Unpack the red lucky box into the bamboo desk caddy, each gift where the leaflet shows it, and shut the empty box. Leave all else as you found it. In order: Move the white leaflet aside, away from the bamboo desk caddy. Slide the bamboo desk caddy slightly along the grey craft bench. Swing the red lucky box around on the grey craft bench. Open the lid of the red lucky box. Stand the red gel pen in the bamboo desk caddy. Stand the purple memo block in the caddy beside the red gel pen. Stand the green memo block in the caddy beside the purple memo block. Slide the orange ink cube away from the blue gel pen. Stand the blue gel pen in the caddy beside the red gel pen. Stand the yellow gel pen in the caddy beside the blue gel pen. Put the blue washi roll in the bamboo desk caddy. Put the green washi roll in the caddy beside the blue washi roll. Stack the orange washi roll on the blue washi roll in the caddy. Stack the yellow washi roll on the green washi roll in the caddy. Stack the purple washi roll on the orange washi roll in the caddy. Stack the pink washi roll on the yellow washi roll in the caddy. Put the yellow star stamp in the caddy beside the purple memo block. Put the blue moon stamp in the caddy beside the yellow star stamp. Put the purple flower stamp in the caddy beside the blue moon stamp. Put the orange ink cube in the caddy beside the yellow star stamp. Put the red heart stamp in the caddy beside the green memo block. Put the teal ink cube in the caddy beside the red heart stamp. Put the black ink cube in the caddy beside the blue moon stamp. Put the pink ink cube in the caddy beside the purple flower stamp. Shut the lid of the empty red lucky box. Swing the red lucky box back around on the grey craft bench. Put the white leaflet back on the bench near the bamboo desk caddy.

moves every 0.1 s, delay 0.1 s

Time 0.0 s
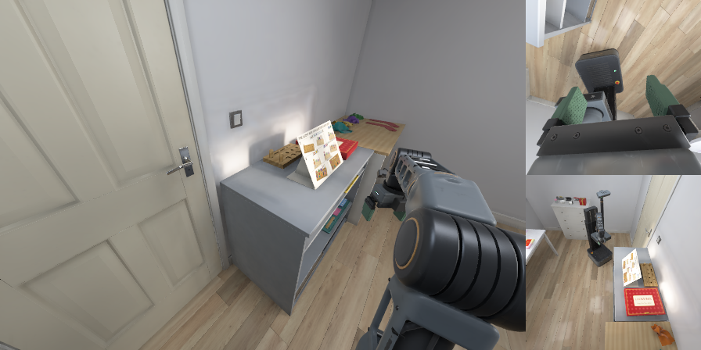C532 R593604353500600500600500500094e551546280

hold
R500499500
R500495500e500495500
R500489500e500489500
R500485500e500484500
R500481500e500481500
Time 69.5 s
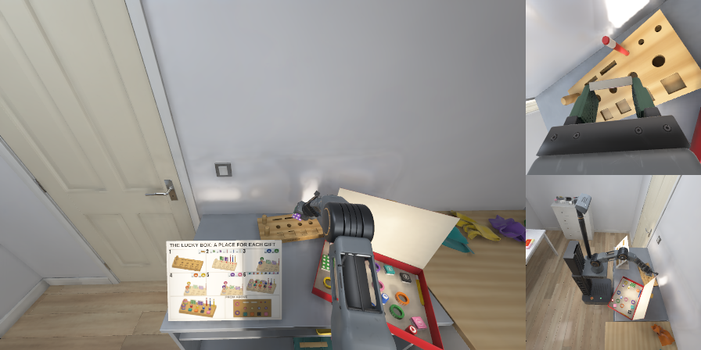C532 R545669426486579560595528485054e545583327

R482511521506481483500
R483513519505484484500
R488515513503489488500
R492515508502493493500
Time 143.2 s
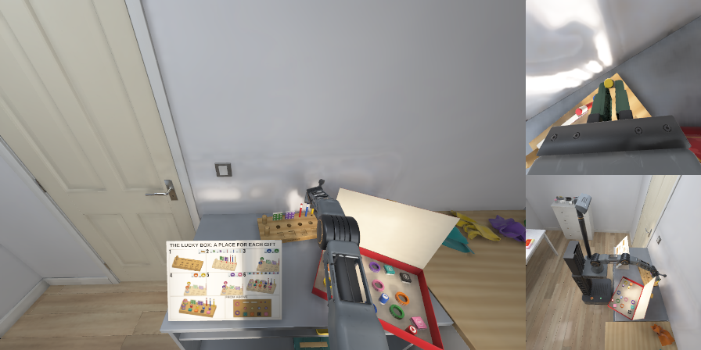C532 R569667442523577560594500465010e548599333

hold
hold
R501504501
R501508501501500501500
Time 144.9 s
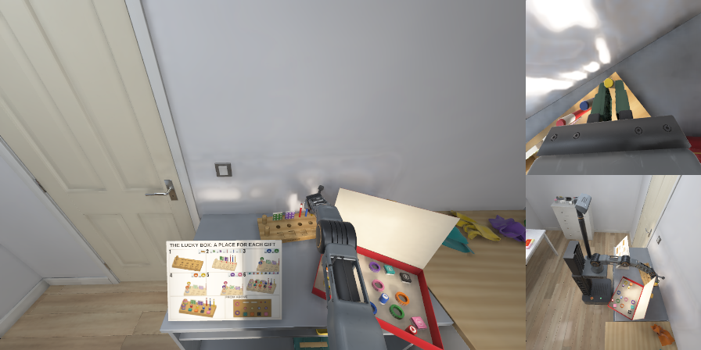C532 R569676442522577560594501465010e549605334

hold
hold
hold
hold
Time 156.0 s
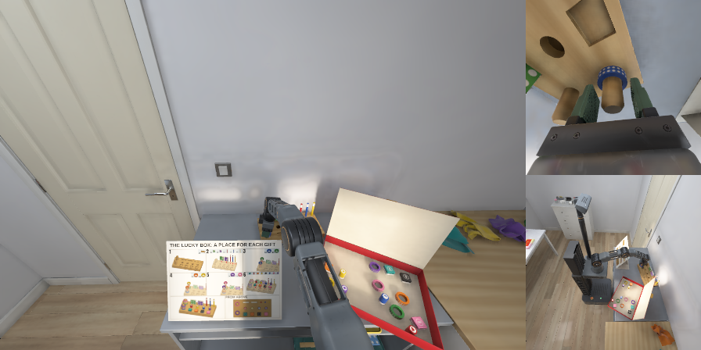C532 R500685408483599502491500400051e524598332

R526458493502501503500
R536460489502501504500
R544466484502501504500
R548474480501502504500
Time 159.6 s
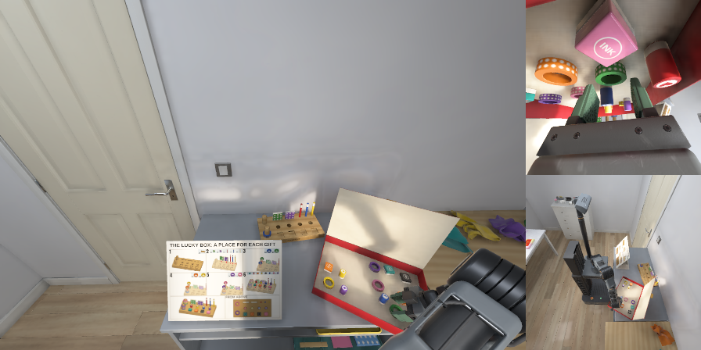C532 R621695324455587522456500410051e600583290

R500507500
hold
hold
R500500500500500500495
hold
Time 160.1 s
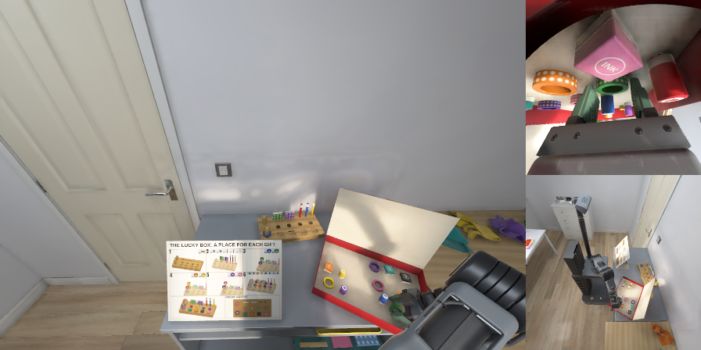C532 R621697324455587522455500410051e600584290

hold
R499499500500500500495
R499500500500500500495
R500500500500500500495
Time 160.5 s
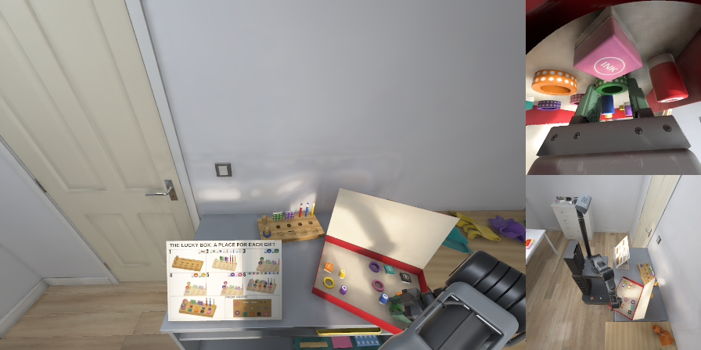C532 R621697324455587522455500410043e600584290

hold
R500500500500500500495
hold
R500500500
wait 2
R500489500
R500477500
R500467500
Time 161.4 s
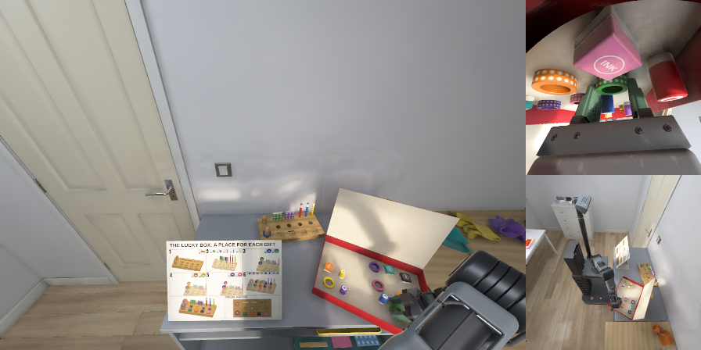C532 R621694324455587522455500410043e599581289

R498463502
R492467509498499501500
R484475519497499502500
R474483531495499503500
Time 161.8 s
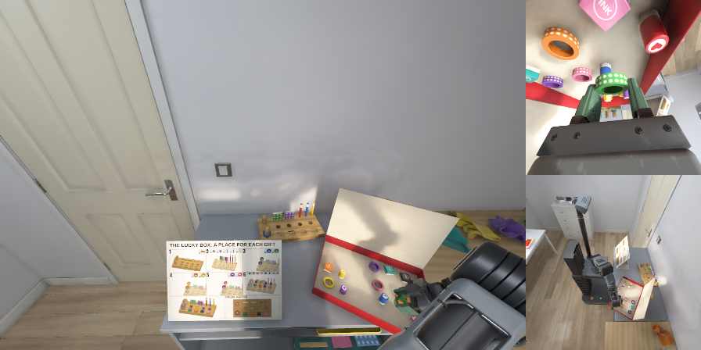C532 R618680327455587521456498410043e592572289

R465487539493499503500
R460489542493499502500
R457491542493499502500
R456493541493500501500
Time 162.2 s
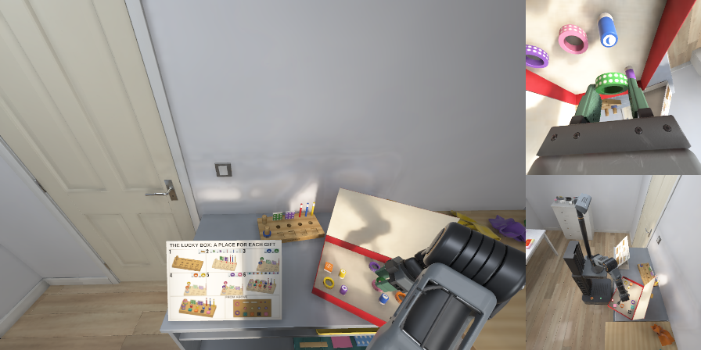C532 R603674343452587511457488410043e582570299

R455495541494500500500
R454496539494500500500
R453496538495501499500
R453496538496501498500
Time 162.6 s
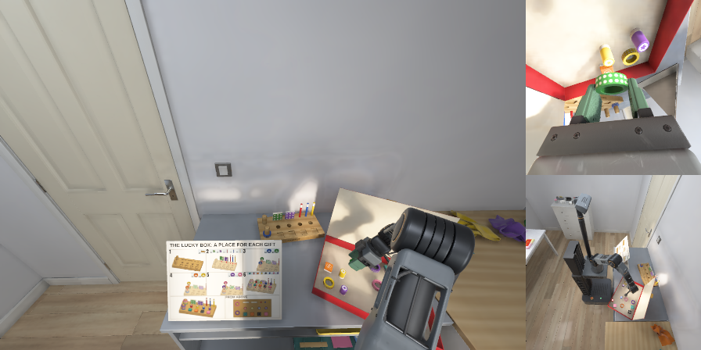C532 R586672358452587503458480412043e574570307

R453496539497502497500
R453496539498502497500
R453495539500503497500
R454495539501504497500
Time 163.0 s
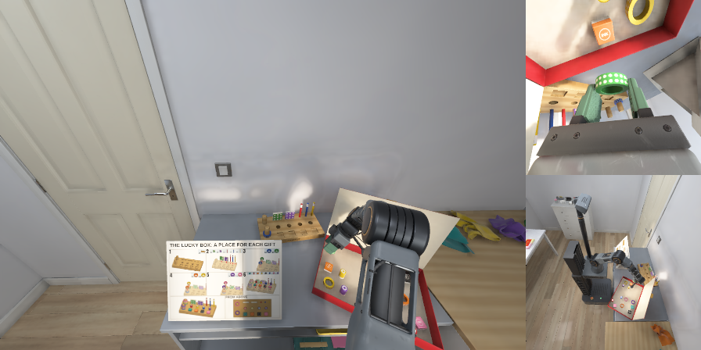C532 R565671375455590499455477414043e563572315

R454496540502504497500
R454496540503505497500
R453496540505506497500
R454496541506507497500
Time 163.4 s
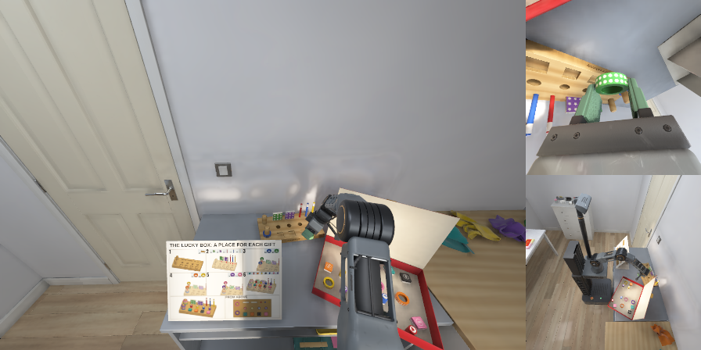C532 R545669392460592503449480416043e552575321

R454497541506507498500
R454498542507508498500
R453499541508510499500
R452500540508511500500
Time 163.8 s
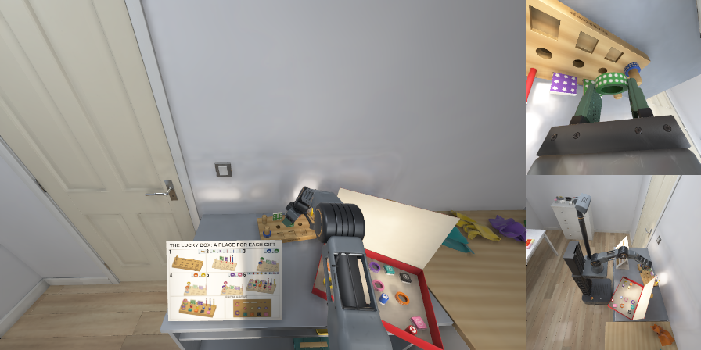C532 R525668409465593514440489421043e541582326

R452502539509511501500
R455506535509511502500
R460510530509510502500
R473514520507507502500
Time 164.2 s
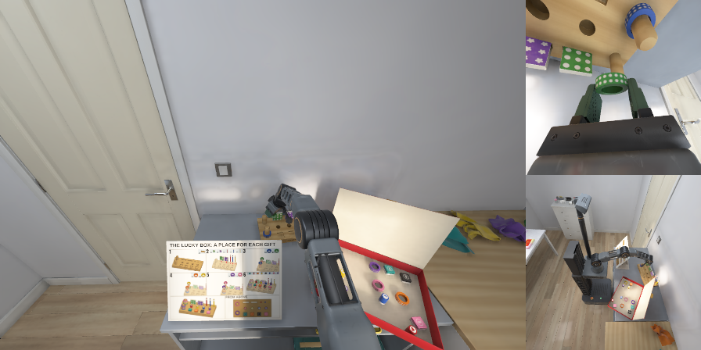C532 R502669426468589532426498432043e528597332

R486515511504504502500
R496510505
hold
hold
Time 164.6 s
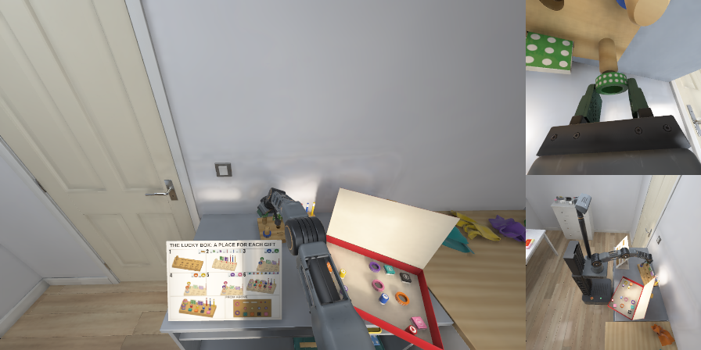C532 R496674431468587538423499436043e526602333

hold
hold
R501503501
R502506501500500499500
R502509501
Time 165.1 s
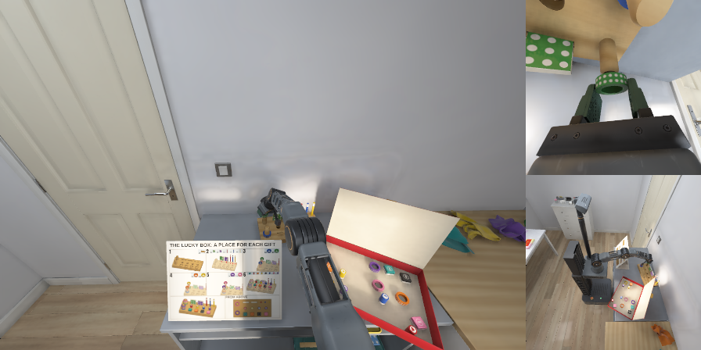C532 R496675431468587538423500436043e526603333

R501511500
R500515500
R500519500
R500522500
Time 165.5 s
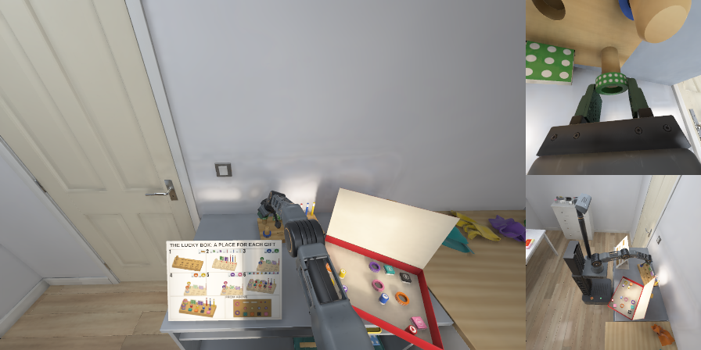C532 R496679431469587538423500436043e526605334

R500523500
R500519500
R500514500
R500507500
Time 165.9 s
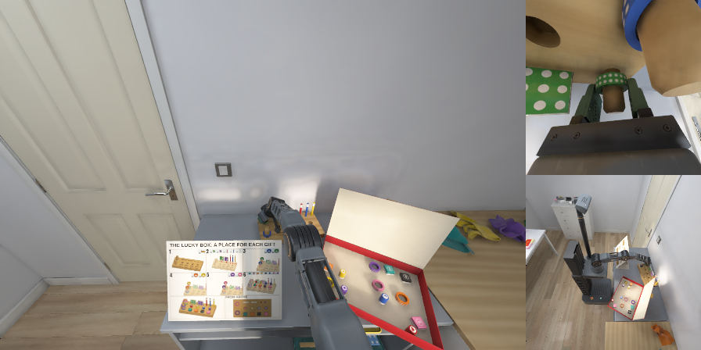C532 R496689431469587538423500436043e526612335

hold
R500500500
hold
R500500500499500500510
R500500500499500500507
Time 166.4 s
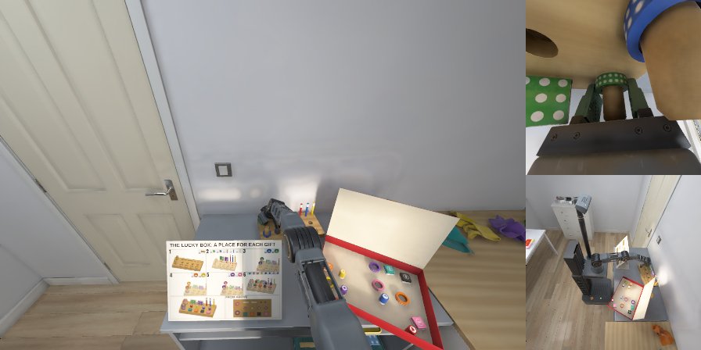C532 R496690431469587538423500436043e526614335

R500500500500500500500
hold
hold
hold
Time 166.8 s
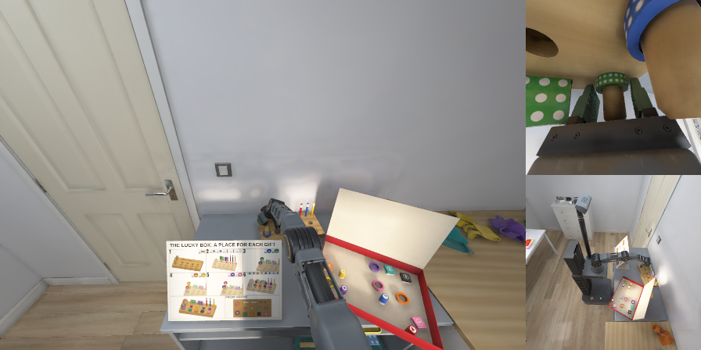C532 R496690431469587538423500436050e526614335

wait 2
R500491500
R501480499
R506468492499499498500
R512463484497498496500
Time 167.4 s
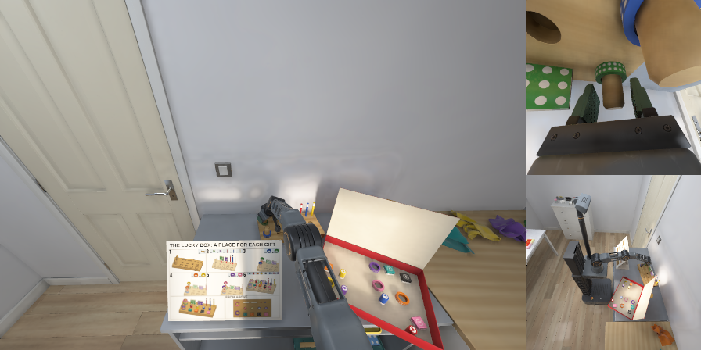C532 R497685430469587537423500436050e526610335

R522463474496498494500
R531467465495498492505
R537474459494498491500
R541480457493498492500
